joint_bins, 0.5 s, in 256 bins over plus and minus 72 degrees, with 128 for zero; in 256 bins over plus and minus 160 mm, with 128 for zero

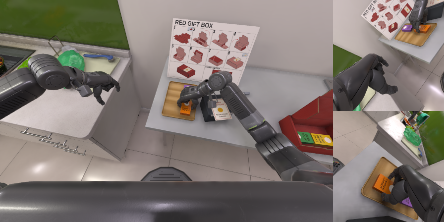R joints 31 27 -35 95 64 -78 -42, 440 -100 885, 0 0 -100, 22 98 0, 29, tips 15 17 124, 15 77 125, 6 44 72, -10 40 64, -21 39 58. L joints 50 69 -53 123 68 -60 17, 410 235 1014, 0 0 -100, -82 57 0, 47, tips 15 -5 125, 15 -89 125, 6 -44 74, -10 -40 66, -22 -39 59. Torso joints 377. Base. Head 0 58. Camera 61 1 1455, 53 0 -85, 0 -100 0

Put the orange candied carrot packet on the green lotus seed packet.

134 129 130 135 132 119 136 36 128 131 128 128 126 128 128 128 125 128 128 125 128 128 126 128 128 128 128 128 128 128 124 128 128 128 128 128 128 128 128 128 128 128 128 128 128 128 128 128 128 128 128 128
